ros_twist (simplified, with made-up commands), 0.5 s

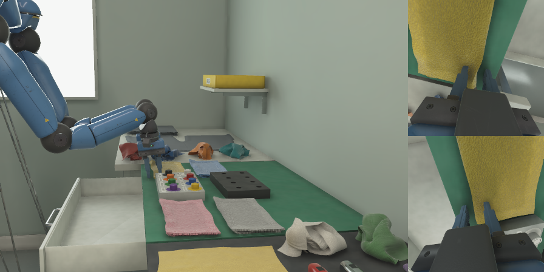R 554 -24 816, 11 0 -99, 99 0 11, 32. L 554 156 817, 11 0 -99, -99 0 -11, 32. Base. Camera 464 -1482 1181, 18 97 -15, 98 -18 1

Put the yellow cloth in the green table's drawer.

right_twist: {linear: {x: 0.004, y: 0.001, z: 0.000}, angular: {x: -0.01, y: 0.01, z: 0.01}}
right_gripper: {position: 0.024}
left_twist: {linear: {x: 0.006, y: 0.000, z: 0.000}, angular: {x: 0.00, y: 0.01, z: 0.00}}
left_gripper: {position: 0.024}
cmd_vel: {linear: {x: 0.000, y: 0.000}, angular: {z: 0.000}}
